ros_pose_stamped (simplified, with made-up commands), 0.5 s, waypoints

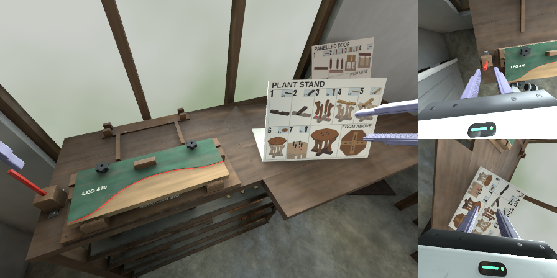R 502 -345 270, 68 26 -69, 53 47 71, 55. L 339 522 202, 1 0 -100, 43 -90 1, 40. Base. Head 6 46. Camera 150 8 547, 69 7 -72, 10 -100 0
right_pose: {position: {x: 0.5017, y: -0.3449, z: 0.2702}, orientation: {x: 0.421, y: 0.816, z: 0.297, w: 0.262}}
right_gripper: {position: 0.0548}
left_pose: {position: {x: 0.3394, y: 0.5223, z: 0.2025}, orientation: {x: 0.975, y: 0.220, z: 0.004, w: 0.002}}
left_gripper: {position: 0.0397}
base: {forward: 0.0000, left: 0.0000, turn_left: 0.000}
head: {pan: 0.100, tilt: 0.800}

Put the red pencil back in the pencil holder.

right_pose: {position: {x: 0.5012, y: -0.3457, z: 0.2705}, orientation: {x: 0.423, y: 0.816, z: 0.295, w: 0.262}}
left_pose: {position: {x: 0.2966, y: 0.4817, z: 0.2868}, orientation: {x: 0.972, y: 0.219, z: 0.083, w: 0.021}}
left_gripper: {position: 0.0770}
head: {pan: 0.097, tilt: 0.800}
